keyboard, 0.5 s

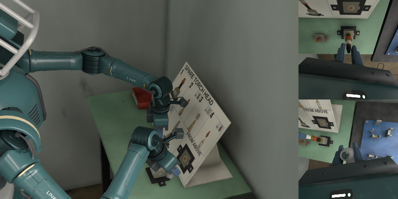R 93 1024 1101, 42 85 32, 61 0 -79, 26. L 55 1063 1302, 0 100 0, 8 0 -100, 20. Base. Camera 1239, 1 57 82, 100 -2 0

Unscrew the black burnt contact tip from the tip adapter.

R> x26 L> q19 x18
